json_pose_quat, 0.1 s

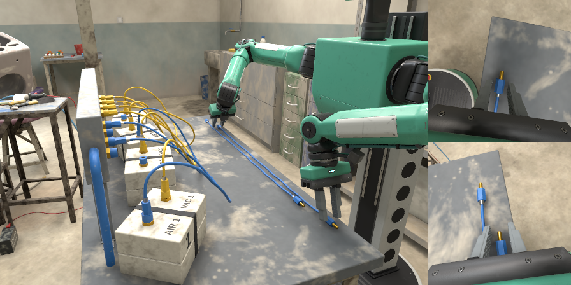R 398 -478 816, -1 -58 -81, -100 2 0, 30. L 409 308 825, 0 34 -94, 100 -1 0, 28. Base. Camera 892 829 1270, -32 -88 -36, -94 35 -1
{"right": {"position": [0.398, -0.478, 0.816], "rotation": [0.216, 0.668, -0.679, 0.215], "gripper": 0.030}, "left": {"position": [0.409, 0.308, 0.825], "rotation": [0.121, -0.700, -0.693, -0.122], "gripper": 0.028}, "base": [0.000, 0.000, 0.000]}

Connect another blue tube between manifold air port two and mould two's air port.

{"right": {"position": [0.404, -0.478, 0.814], "rotation": [0.217, 0.668, -0.679, 0.213], "gripper": 0.038}, "left": {"position": [0.410, 0.308, 0.818]}}
